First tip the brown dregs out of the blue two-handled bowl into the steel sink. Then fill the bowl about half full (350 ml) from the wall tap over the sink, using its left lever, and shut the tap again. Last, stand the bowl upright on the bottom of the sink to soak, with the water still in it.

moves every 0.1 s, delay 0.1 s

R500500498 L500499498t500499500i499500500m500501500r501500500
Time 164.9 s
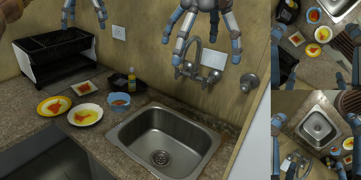C533 R543554387500600500425500567196t500390679i609500679m500609679r391500679e442501408 L444558477500600500575500433195t500610679i610500679m500390679r390500679e340489485

R496503500500501500500t500502501i497500501m500497501r503500501 L502498499500498500500t500498501i497500501m500503501r503500501
R490509505501502501500t500508503i488500504m500488504r512500504 L505497501499495499500t500492503i487500504m500513504r513500504
R485515509501504502500t500505500i496500500m500496500r504500500 L508496502499491498500t500496500i496500500m500504500r504500500
R481519511500505502500t500502499i498500499m500498499r502500499 L510496504499488498500t500491503i486500504m500514504r514500504
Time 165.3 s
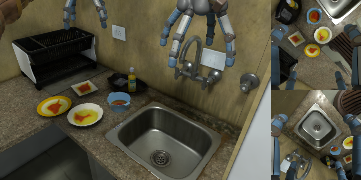C533 R540557389499600500427499568189t500395681i603500681m500603681r397500681e440502408 L445557478501600499578499438188t500605681i603500681m500397681r397500681e340489485

R476523515501506502500t500500498 L513495505498486497500t500503498i504500498m500496498r496500498
R472527518501507503500t500502499i499500499m500499499r501500499 L516493506498484497500t500500498i501500498m500499498r499500498
R470530521501508503500t500504499i497500499m500497499r503500499 L517493506498483497500t500500498
R470531523501508503500t500505500i496500500m500496500r504500500 L517493506498482496500t500496499i499500498m500501498r501500498
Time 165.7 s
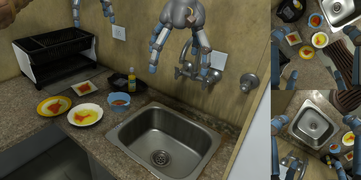C533 R529568397495600501434496575185t500398679i602500679m500602679r398500679e431508410 L452555481505600497590494457185t500603679i601500680m500399680r399500680e343489485

R470531524502508504500t500504500i496500500m500496500r504500500 L517493507498482496500t500494500i497500499m500503499r503500499
R471529526502508504500t500503500i496500500m500496500r504500500 L517492507498482497500t500495500i496500500m500504500r504500500
R472529527502508504500t500502500i496500500m500496500r504500500 L518493507498482497500i495500500m500505500r505500500e512508502
R472529529502509503500t500502500i496500500m500496500r504500500 L518493507498482496500t500498500i495500500m500505500r505500500e512517505
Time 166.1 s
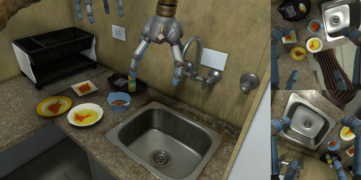C533 R514584410490599505446491584174t500403679i596500679m500596679r403500679e417516411 L460552486512599495598488488174t500597679i597500679m500403679r403500679e348489484

R473528531501509503500t500503500i496500500m500496500r504500500 L518495507498482496500t500498500i495500500m500505500r505500500e512513503
R473528531501508504500t500503500 L519495506498482496500t500497500i495500500m500505500r505500500e513505500
R474528530502508504500t500501501i496500501m500496501r504500501 L520494507499482496500i495500500m500505500r505500500
R476528530502508503500t500507501i487500501m500487501r513500501 L521495506499482497500t500497500i495500500m500505500r505500500
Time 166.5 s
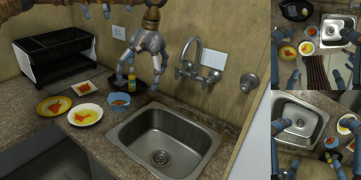C533 R502597425486599507459488590167t500406679i593500679m500593679r407500679e408522410 L469550490519598496597482516165t500593679i591500679m500409679r409500679e352491485

R478529532502508503500t500501500i500500499m500500499r500500499 L521496505498482497500t500495500i495500500m500505500r505500500
R480530533502507503500t500504500i495500500m500495500r505500500 L522497506498482496500i495500500m500505500r505500500
R482530534502507503500t500497499i507500499m500507499r493500499 L522497507498482496500t500492500i495500500m500505500r505500500
R484530534502507502500 L522497507498482496500t500497500i496500500m500504500r504500500
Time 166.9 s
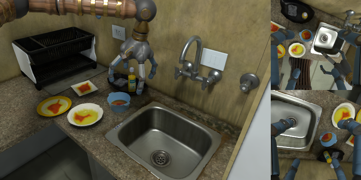C533 R494608438483598510469485594158t500410679i587500679m500587679r413500679e404525409 L478549493523597498589479540155t500589679i586500679m500414679r414500679e357490484

R485531534502506502500e503518500 L522497506498482496500t500497500i495500500m500505500r505500500e510502498
R486531535502506502500e505519501 L521497506498482496500t500498500i496500500m500504500r504500500e517502497
R486531535502507502500e507518501 L520497505499484497500t500496500i495500500m500505500r505500500
R487532535502507502500 L517497504499486497500t500496500i496500500m500504500r504500500
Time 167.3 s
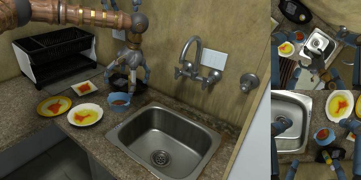C533 R487623454481597513479483596166t500407679i592500679m500592679r408500679e404532409 L487548497529596501574477563145t500584679i581500679m500419679r419500679e363490482

R487531534502506502500 L514497503499488497500t500496500i495500500m500505500r505500500
R487530533502506502500 L511498503499491498500t500496499i495500500m500505500r505500500
R486530531503505502500 L507498501500494499500t500491500i495500500m500505500r505500500
R487529528502504501500 Lt500494500i490500500m500510500r510500500
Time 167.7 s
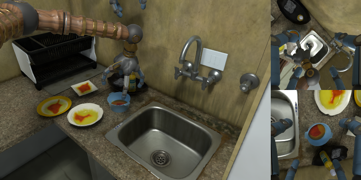C533 R481637470478596516489481598166t500407679i592500679m500592679r408500679e407538409 L493547499531595504562477575134t500579679i575500679m500425679r425500679e368489481

R489526524502503501500 Lt500486500i477500498m500523498r523500498
R491521519502503501500 Lt500499500i496500500m500504500r504500500
R493517513 Lt500496500i501500501m500499501r499500501
R494513509 Lt500499500i507500501m500493501r493500501
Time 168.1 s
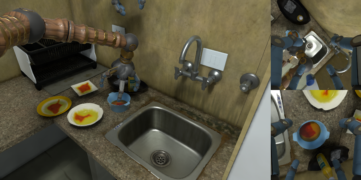C533 R475648481477596518494480598166t500407679i592500679m500592679r408500679e410545409 L494547499531595505561476576112t500569679i562500678m500438678r438500678e368489480

R496508504
R499503501
hold
hold
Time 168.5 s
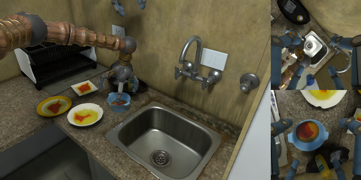C533 R474651483478596519494479598166t500407679i592500679m500592679r408500679e411547409 L494547499531595505561476576114t500567679i567500679m500433679r433500679e368489480

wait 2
R500498498 L500499497
R500498497 L500498496
R500498497 L500498496
hold
